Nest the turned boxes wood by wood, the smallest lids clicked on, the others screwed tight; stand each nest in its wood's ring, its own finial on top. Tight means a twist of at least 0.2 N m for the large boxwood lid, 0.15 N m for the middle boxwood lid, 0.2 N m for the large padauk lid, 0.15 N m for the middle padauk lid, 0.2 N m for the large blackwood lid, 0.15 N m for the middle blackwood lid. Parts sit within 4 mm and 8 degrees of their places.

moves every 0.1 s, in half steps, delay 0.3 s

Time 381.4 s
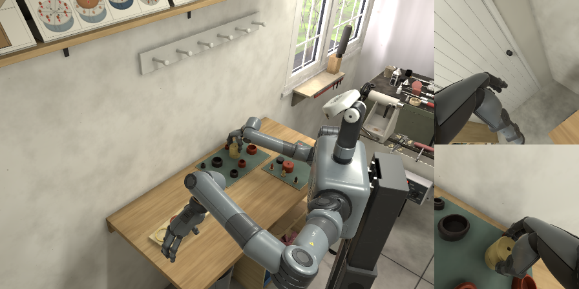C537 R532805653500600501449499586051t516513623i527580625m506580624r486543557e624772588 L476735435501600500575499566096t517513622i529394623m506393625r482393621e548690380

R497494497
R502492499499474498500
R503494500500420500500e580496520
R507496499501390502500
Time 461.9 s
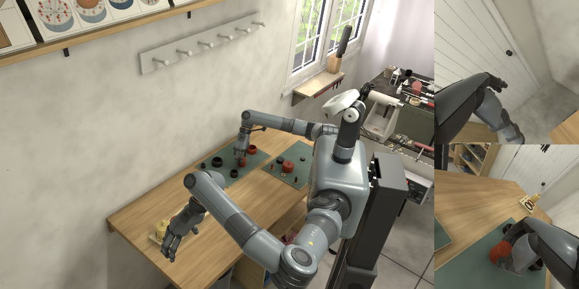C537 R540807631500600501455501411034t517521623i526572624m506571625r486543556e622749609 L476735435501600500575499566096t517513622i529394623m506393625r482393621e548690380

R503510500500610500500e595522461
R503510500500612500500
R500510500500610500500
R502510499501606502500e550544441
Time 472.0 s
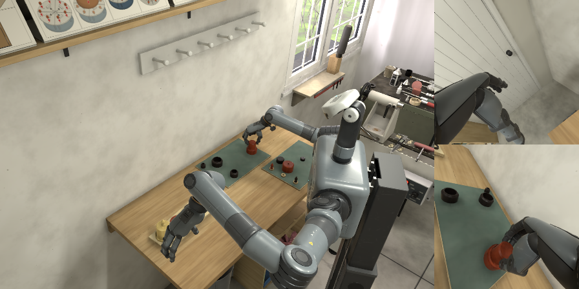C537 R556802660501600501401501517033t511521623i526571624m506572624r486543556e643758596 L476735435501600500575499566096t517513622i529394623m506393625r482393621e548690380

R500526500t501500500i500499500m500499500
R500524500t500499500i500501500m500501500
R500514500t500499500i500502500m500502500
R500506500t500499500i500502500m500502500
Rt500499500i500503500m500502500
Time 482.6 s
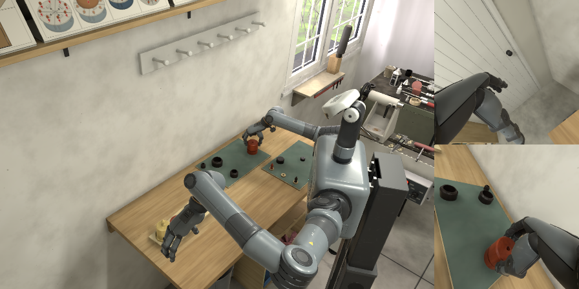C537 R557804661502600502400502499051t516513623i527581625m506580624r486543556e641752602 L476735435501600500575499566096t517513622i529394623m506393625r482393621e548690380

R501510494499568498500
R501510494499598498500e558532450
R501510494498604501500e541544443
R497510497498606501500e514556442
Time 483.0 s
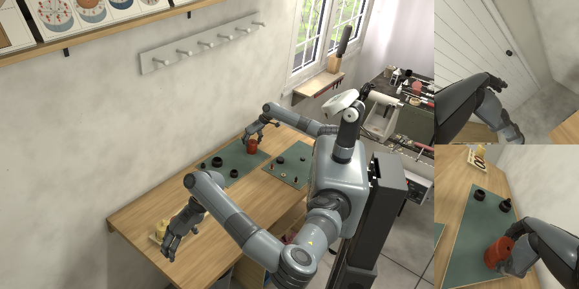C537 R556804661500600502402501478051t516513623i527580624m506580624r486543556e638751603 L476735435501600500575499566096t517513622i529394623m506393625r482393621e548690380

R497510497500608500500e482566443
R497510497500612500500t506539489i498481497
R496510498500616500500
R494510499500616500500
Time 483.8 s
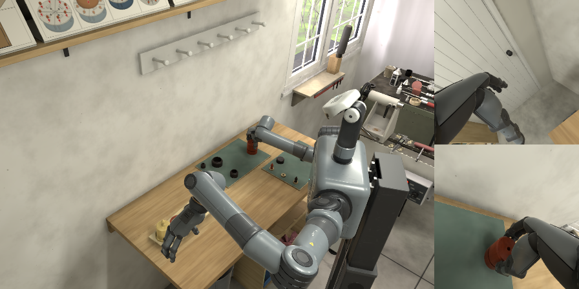C537 R556804661500600501482499598051t516513623i527580624m506580624r486543556e632773583 L476735435501600500575499566096t517513622i529394623m506393625r482393621e548690380

R503492500502446499500e559488509
R507494499500404500500e596480510
R506496498498388501500
R503496497498386501500
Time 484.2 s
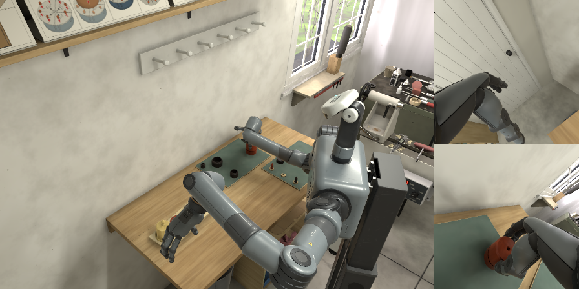C537 R555804661501600502518498598051t517513623i527581625m506580624r486543556e624775582 L476735435501600500575499566096t517513622i529394623m506393625r482393621e548690380

R500496500501386502500
R500496503501388502500
R503496503500390503500
R503496503498392501500
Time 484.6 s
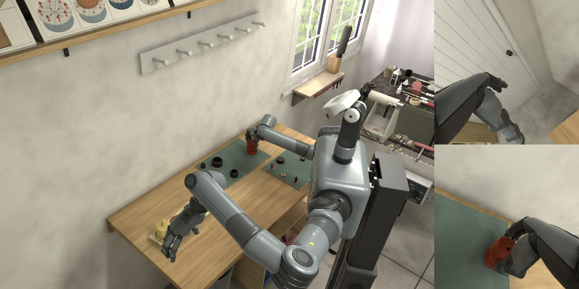C537 R556804660502600501448500586051t517513623i527581625m506580624r486543556e639769586 L477735435501600500575499566096t517513622i529394623m506393625r482393621e548690380

R503496503498392501500e460454556
R500496503498400501500
R497502503498438504500
R498510501498486501500
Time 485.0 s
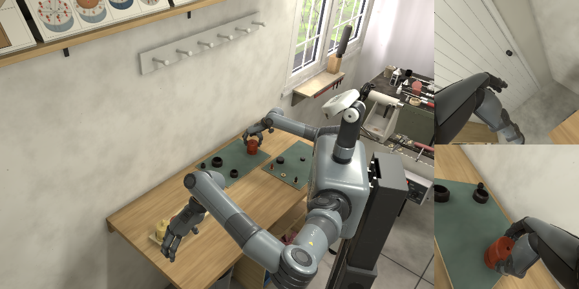C537 R557804661502600502400502509051t517513623i527581625m506580624r486543556e643752601 L476735435501600500575499566096t517513622i529394623m506393625r482393621e548690380

R502510496499542498500
R502510493499586498500
R501512494498604501500e554534449
R499512496498604501500e530548445
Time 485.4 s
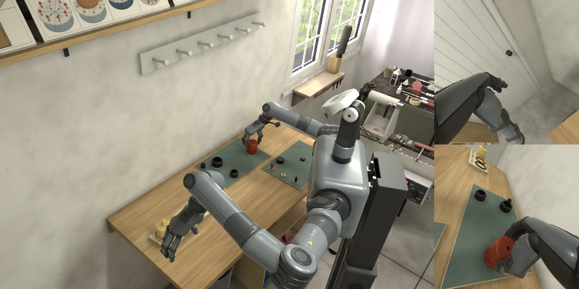C537 R556804661500600502404501473051t517513623i527581625m506580624r486543556e637750604 L476735436501600500575499566096t517513622i529394623m506393625r482393621e548690380

R497510497500606500500e497564443
R496510498499612498500
R496510498500614500500
R496510498500616500500
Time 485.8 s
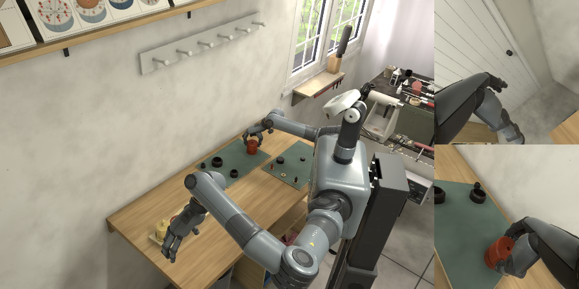C537 R556804660500600501409500542051t517513623i527581625m506581624r486543556e647757595 L477735435501600500575499566096t517513622i529394623m506393625r482393621e548690380

R496510501499616498500
R496510501499614498500
R494508499500580497500
R494508499500534497500
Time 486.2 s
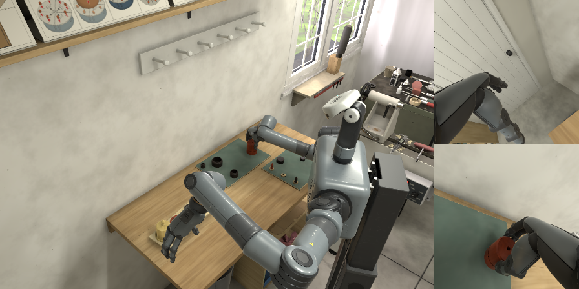C537 R556804660500600501471499596051t517513623i527581625m506581624r486543556e636771584 L476735435501600500575499566096t517513622i529394623m506393625r482393621e548690380

hold
hold
R500500503
R500492503498494501500
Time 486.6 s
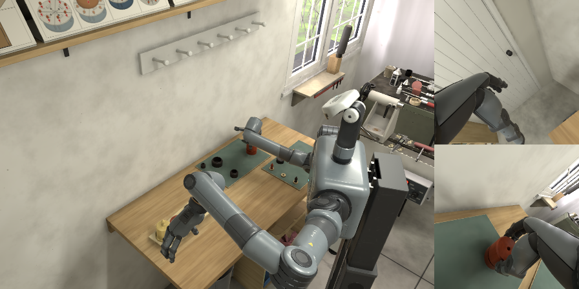C537 R555804661501600502528498596051t516513623i527581625m506581624r486543556e619776582 L476735435501600500575499566096t517513622i529394623m506393625r482393621e548690380

R501492502500454500500e555490507
R503494500500410500500e596478510
R506496498500390500500t503538489
R506494498501386502500
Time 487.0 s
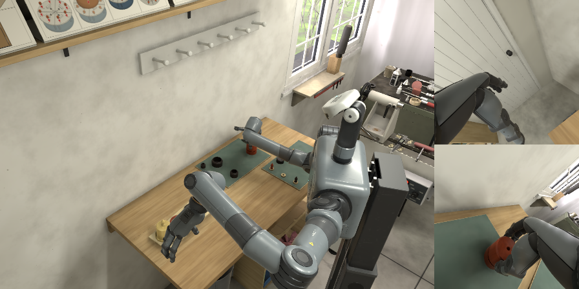C537 R555804661501600501522499598051t517513623i527581625m506580625r486543556e623775583 L476735435501600500575499566096t517513622i529394623m506393625r482393621e548690380

R504496499500386503500
R501498502498388501500
R500498503498392501500
R501496504500396503500
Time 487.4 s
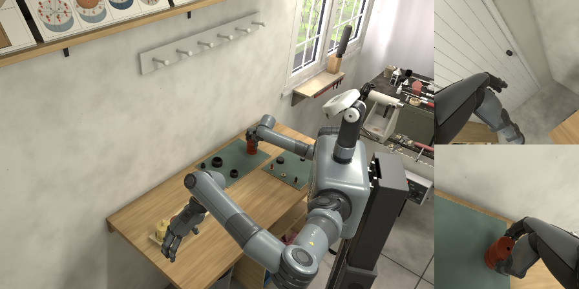C537 R556804660502600501452500588051t517513623i527581625m506581625r486543556e639769586 L477735435501600500575499566096t517513622i529394623m506393625r482393621e548690380

R503496503500396503500e471454552
R501496502498394501500
R498500501498424501500
R497508503
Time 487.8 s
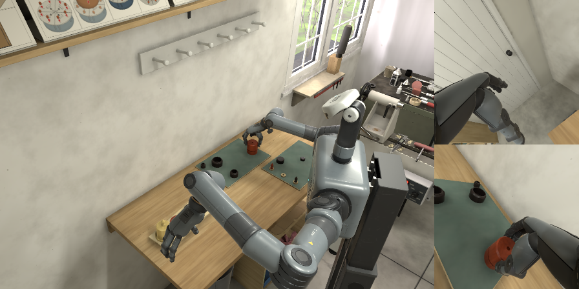C537 R556804661502600502403501525051t517513623i527581625m506581625r486543556e647754597 L476735436501600500575499566096t517513622i529394623m506393625r482393621e548690380

R500510500498524501500
R502510496500572500500
R500510497500596500500e559528455
R499510496498600501500e539540450
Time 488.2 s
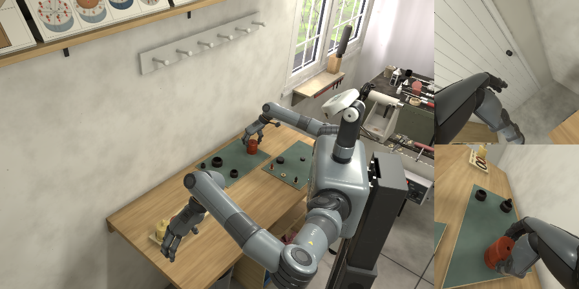C537 R556804661501600502403501475051t516513623i527581625m506580625r486543556e639750604 L476735435501600500575499566096t517513622i529394623m506393625r482393621e548690380

R497510497498602501500e513554446
R497510497499608498500e483568444
R496510498499612498500
R496510498500614500500
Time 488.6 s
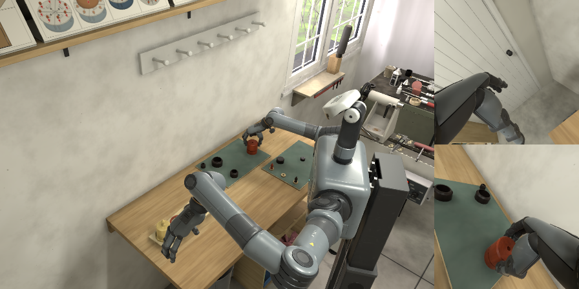C537 R556804661500600501409500542051t515514623i527581625m506581625r486543556e648758593 L476735435501600500575499566096t517513622i529394623m506393625r482393621e548690380

R496510498500616500500
R496510501499616498500
R494506499499600498500
R496498498499558498500
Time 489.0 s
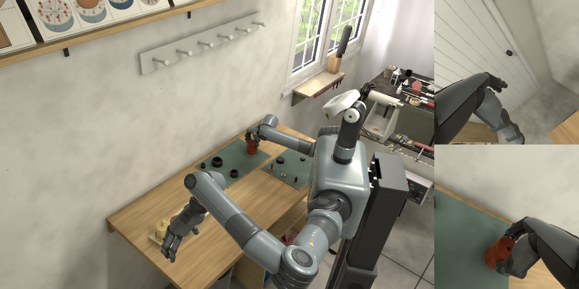C537 R556804661500600501471499596051t515514623i527581625m506581625r486543556e634772584 L476735435501600500575499566096t517513622i529394623m506393625r482393621e548690380

R499492498499506498500
R503492500500446500500e559486509
R504494499500404500500e600474512
R506496498500388500500
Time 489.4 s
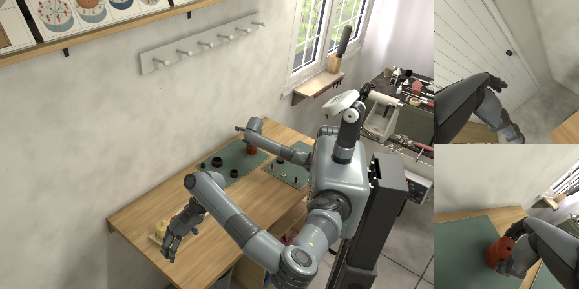C537 R555804661500600501527499596051t516514623i527581625m506581625r486543556e620775583 L476735435501600500575499566096t517513622i529394623m506393625r482393621e548690380

R504496499500386500500
R500496500501386502500
R498496501500388503500
R503496503500394503500
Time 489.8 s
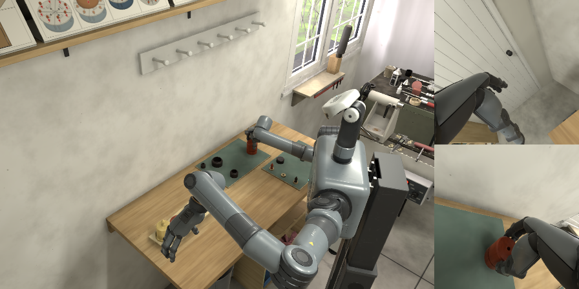C537 R556804660502600501458500591051t516514623i527581625m506581625r486543556e641767587 L477735435501600500575499566096t517513622i529394623m506393625r482393621e548690380

R503496503500396503500
R503494503498396501500e461458553
R500496503498398501500t506538489
R497502503500432503500
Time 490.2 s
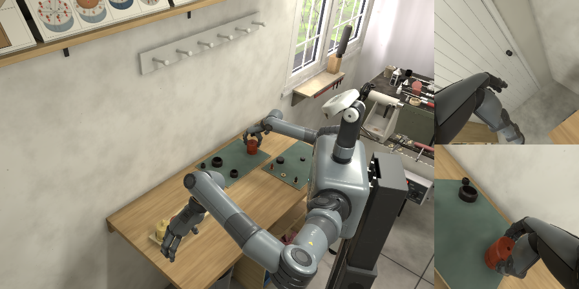C537 R556804660502600502405501530051t516514623i527581625m506581625r486543556e647752599 L476735435501600500575499566096t517513622i529394623m506393625r482393621e548690380

R497508503498480501500
R500510497497536500500
R502510496499580498500
R501510494499598498500
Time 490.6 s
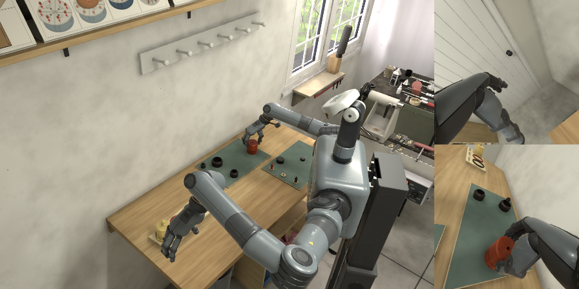C537 R556804661500600502404501472051t517513623i527581625m506580625r486543556e638749605 L476735436501600500575499566096t517513622i529394623m506393625r482393621e548690380

R499510496500600500500e538540451
R497510497500602500500e509562444
R496510498500608500500
R496510498500614500500
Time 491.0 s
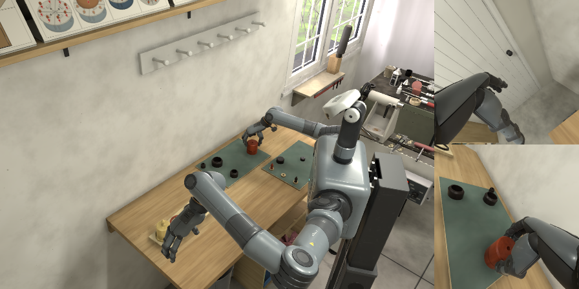C537 R556805660501600501404501528051t517513623i527581625m506581625r486543556e648754597 L477735435501600500575499566096t517513622i529394623m506393625r482393621e548690380

R494510499500616500500
R494510499500616500500
R494510502500614500500
R496504501499592498500
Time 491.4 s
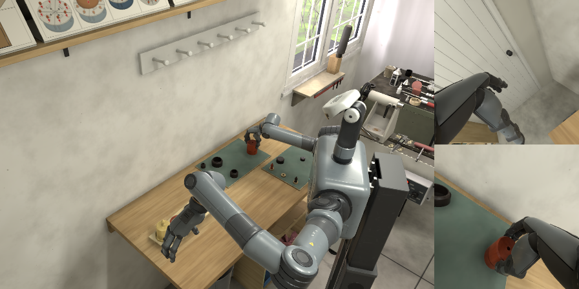C537 R556805660500600501455499589051t517514623i527581625m506581625r486543556e639769586 L476735435501600500575499566096t517513622i529394623m506393625r482393621e548690380

R496496501499548498500
R500492500499494498500e508494506
R504492499500436500500t503538490e569484508
R506494498500400500500e598472510
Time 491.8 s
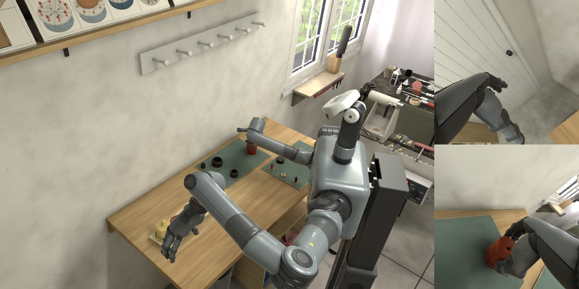C537 R555804661500600501526499597051t517513623i527581625m506580625r486543556e621775583 L476735435501600500575499566096t517513622i529394623m506393625r482393621e548690380

R506496498500388500500
R502496499501386502500
R498498501500386503500
R500498503500390503500
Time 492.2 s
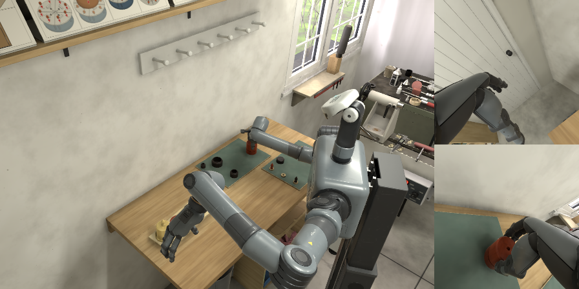C537 R556804660502600501474500597051t517513623i527581625m506580625r486543556e638769586 L476735435501600500575499566096t517513622i529394623m506393625r482393621e548690380

R503496503500394503500
R503496503498396501500
R503494503498398501500e455464549
R500494503498406501500
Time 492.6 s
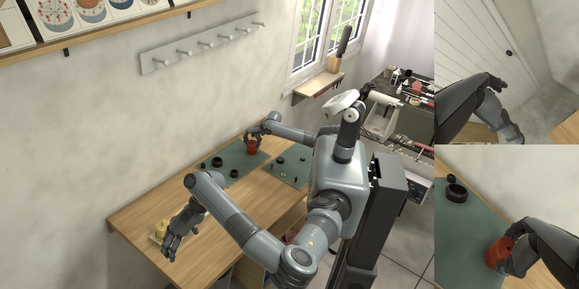C537 R556804660502600501415501553051t517513623i527581625m506580625r486543556e648758593 L476735436501600500575499566096t517513622i529394623m506393625r482393621e548690380

R497494503500440503500
hold
hold
hold
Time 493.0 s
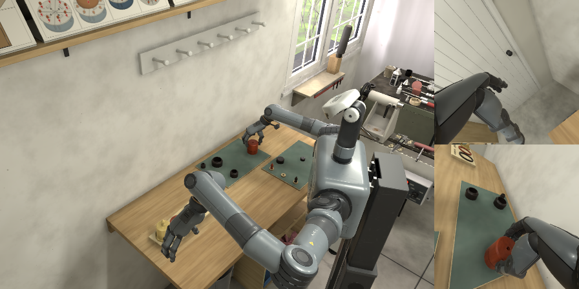C537 R556804661501600502403501475051t517513623i527581625m506580625r486543556e639748605 L476735435501600500575499566096t517513622i529394623m506393625r482393621e548690380

hold
hold
R498508501
R498514501499506498500
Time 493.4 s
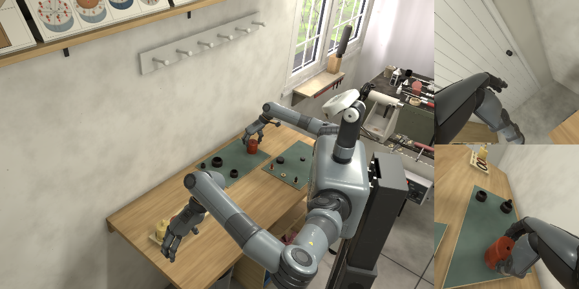C537 R557803661500600502404501471051t517513623i527581625m506580625r486543556e638748605 L476735435501600500575499566096t517513622i529394623m506393625r482393621e548690380

R500510500499542498500
R500510497499582498500
R500510497500598500500
R500510497500600500500e539536453
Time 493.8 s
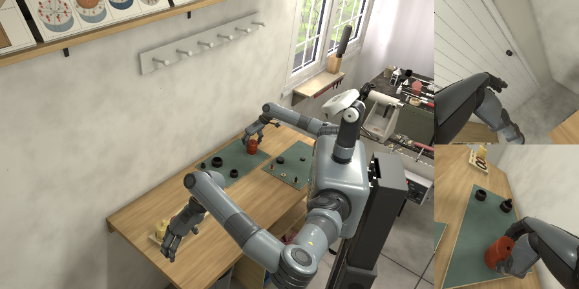C537 R556805661501600501403501478051t517513623i527581625m506580625r486543556e640749604 L476735435501600500575499566096t517513622i529394623m506393625r482393621e548690380

R499510496500604500500e508560447
R497510497500608500500e479574445
R496508498500612500500
R496508498499614498500
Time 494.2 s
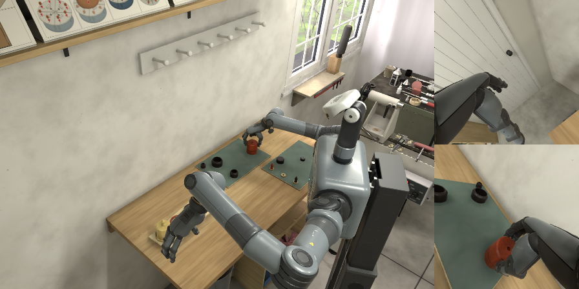C537 R556805661501600501412500548051t516513623i527581625m506581624r486543556e648756594 L476735435501600500575499566096t517513622i529394623m506393625r482393621e548690380

R496508498499616498500
R497508500500616497500
R497504500500588497500
R497496500499542498500
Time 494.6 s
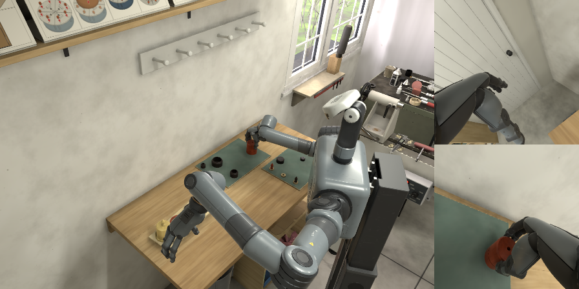C537 R556805661500600501467499594051t516513623i527581625m506581625r486543556e639768587 L476735435501600500575499566096t517513622i529394623m506393625r482393621e548690380

R502492499499486498500e516492507
R504492499499430498500e574480509
R506494498500396500500e601470510
R506496498501388502500
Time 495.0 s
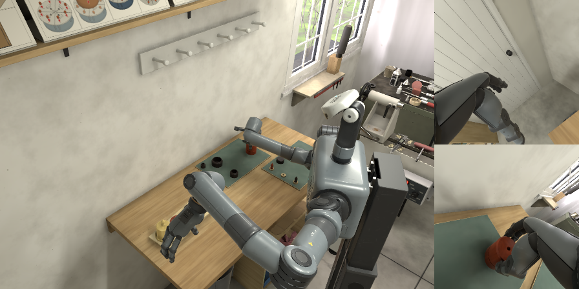C537 R554804661500600501526499597051t516513623i527581625m506581625r486543556e624773585 L476735435501600500575499566096t517513622i529394623m506393625r482393621e548690380

R503496500501386502500
R501498502498386501500
R501498502498390501500
R501496502500396503500
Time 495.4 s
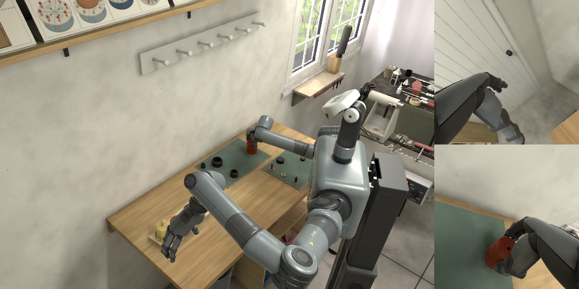C537 R556804660502600501453500588051t516513623i527581625m506581625r486543556e644764589 L477735435501600500575499566096t517513622i529394623m506393625r482393621e548690380

R501494502500400503500
R503494503498400501500e454468545
R500496503498404501500
R496504501498440504500
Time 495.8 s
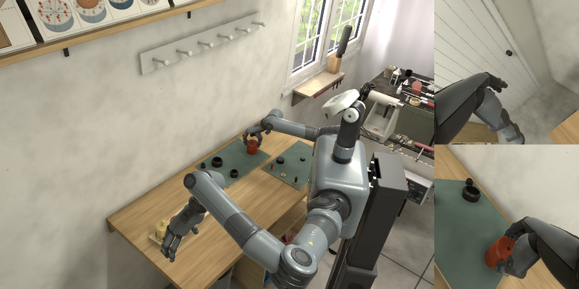C537 R556804660502600501406501535051t516513623i527581625m506581625r486543556e649752598 L476735436501600500575499566096t517513622i529394623m506393625r482393621e548690380

R498510501500486503500
R500510497500538500500
R502510496499578498500
R502510496499594498500
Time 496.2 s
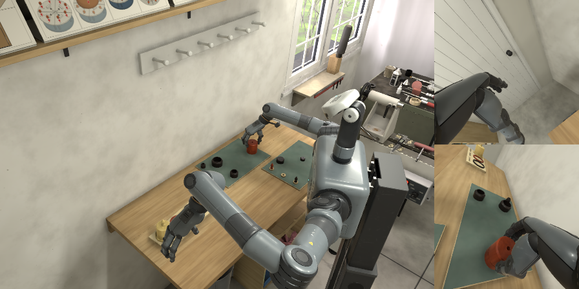C537 R556805661501600502404501473051t516513623i527581625m506581625r486543556e638747606 L476735435501600500575499566096t517513622i529394623m506393625r482393621e548690380

R499510496499596498500e540530457
R497510497500598500500e514554450
R497510497500604500500e485570447
R497510497500608500500
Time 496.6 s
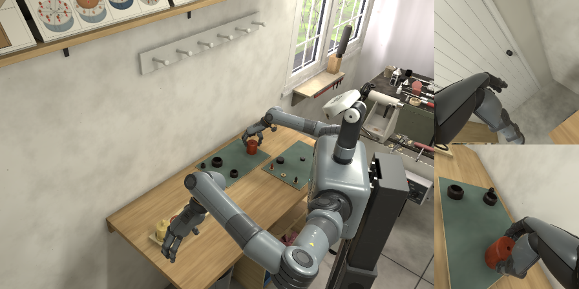C537 R556805661501600501404501528051t516513623i527581625m506581625r486543556e649751598 L476735435501600500575499566096t517513622i529394623m506393625r482393621e548690380

R497510500499612498500
R497508500499614498500
R497508500499614498500
R496506501499600498500
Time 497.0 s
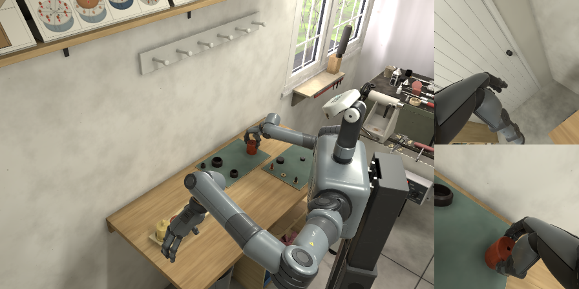C537 R556805661500600501452499587051t516513623i527581625m506581625r486543556e641766588 L476735435501600500575499566096t517513622i529394623m506393625r482393621e548690380

R497498500500558497500
R499492498500504497500
R502492499499446498500e559484509
R504494499498404501500t506539490i499480497e598470513
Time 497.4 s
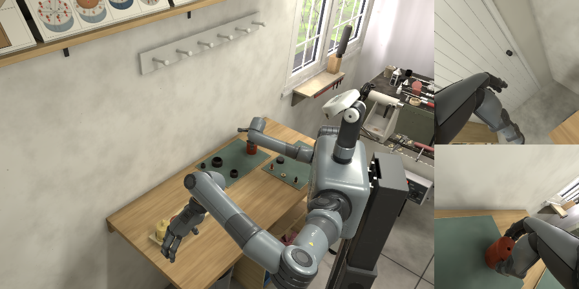C537 R555805661500600501521499598051t516513623i527581625m506581625r486543556e625773585 L476735435501600500575499566096t517513622i529394623m506393625r482393621e548690380

R506496498498388501500
R504496499500386500500
R501496502500386503500
R500498500500388503500
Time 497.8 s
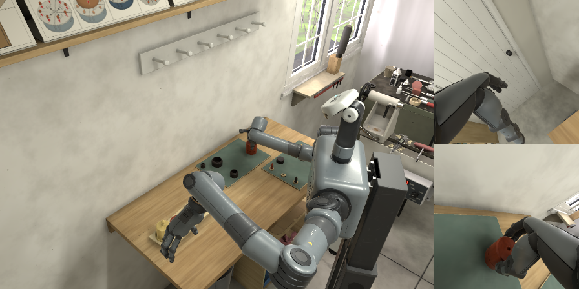C537 R555804661501600501489500599051t516513623i527581625m506581625r486543556e633770587 L476735435501600500575499566096t517513622i529394623m506393625r482393621e548690380

R501496502500396503500
R503496503498400501500
R503496503498400501500t503538489
R501496504500400503500
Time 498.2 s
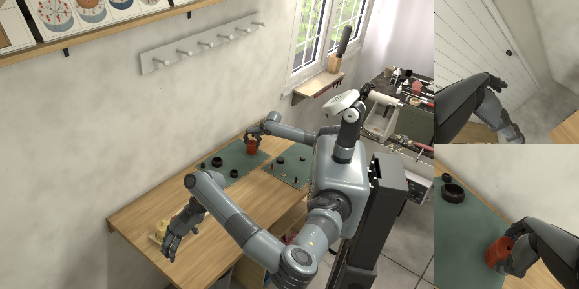C537 R556805660502600501417501556051t518514623i527581625m506581625r486543556e648756595 L476735435501600500575499566096t517513622i529394623m506393625r482393621e548690380

R498500504498428504500
R496508501
R499510498499522498500
R502510496499566498500
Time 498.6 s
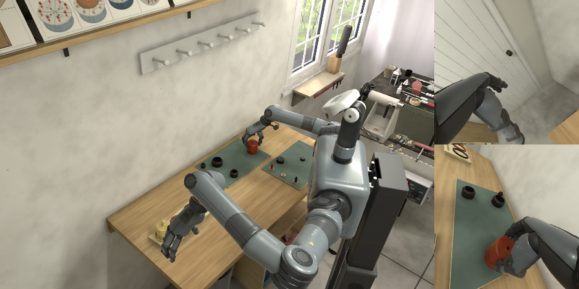C537 R556804661501600502402501478051t517514623i527581625m506581625r486543556e639746606 L476735435501600500575499566096t517513622i529394623m506393625r482393621e548690380

R502510496499590498500e559516462
R501510494499594498500e548526458
R499510496500596500500e526544456
R497510497500600500500e501564450
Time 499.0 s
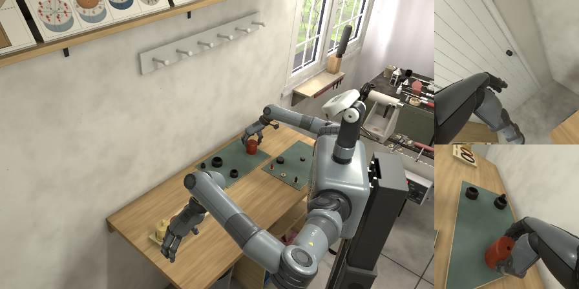C537 R556805661501600501400501494051t516514623i527581625m506581625r486543556e643746604 L476735435501600500575499566096t517513622i529394623m506393625r482393621e548690380

R497510497500606500500
R496510498499610498500
R496510498499614498500
R496510501500616497500
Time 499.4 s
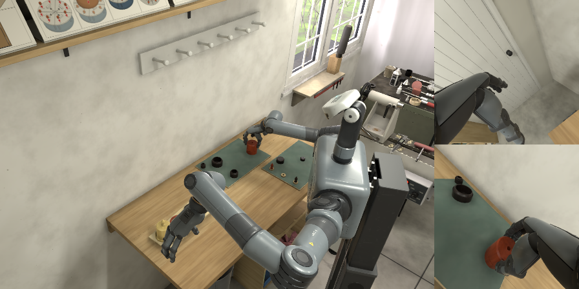C537 R556805660500600501428500570051t516514623i527581625m506581625r486543556e647760592 L476735435501600500575499566096t517513622i529394623m506393625r482393621e548690380

R496508501500612497500
R496508501499576498500
R497508500499530498500
hold
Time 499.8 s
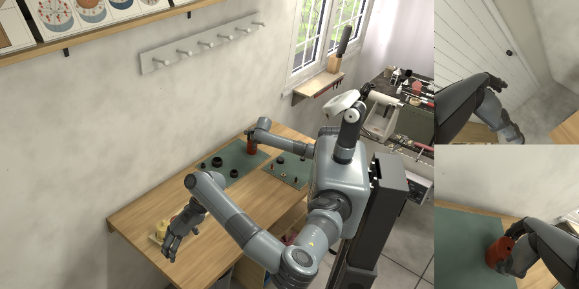C537 R556805661500600501495499600051t516513623i527581625m506581625r486543556e633770587 L476735435501600500575499566096t517513622i529394623m506393625r482393621e548690380

hold
R501500502500502500500
R501492502500494500500
R501492502500454500500e553486508
